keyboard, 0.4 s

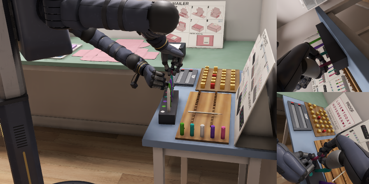R 111 486 1321, -1 100 0, 86 1 51, 0, tips 14 40 124, 24 52 125, 6 57 125, -10 43 56, -22 42 51. L 111 549 1319, 93 26 -25, 25 0 97, 0, tips 15 -36 124, 17 -55 125, 6 -45 63, -10 -43 56, -22 -42 51. Base. Camera 615, -2 39 92, 100 5 0

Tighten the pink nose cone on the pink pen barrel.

R> w1 e46 thumb 1 0 0 middle 0 -1 0
